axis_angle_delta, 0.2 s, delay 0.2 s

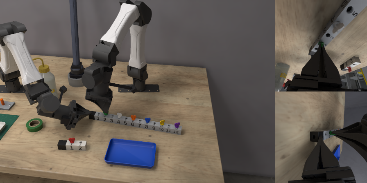R 280 88 32, -17 88 -45, -7 44 89, 0. L 289 161 45, 2 -25 -97, 100 6 1, 2. Camera 1117 256 710, -82 3 -57, 3 100 1

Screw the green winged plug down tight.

right position: 0.0 0.0 0.0; rotation: 0.36 -0.91 -0.20 0.1
left position: 0.2 -0.1 0.0; rotation: -0.01 0.01 -1.00 40.1; gripper: 0.0
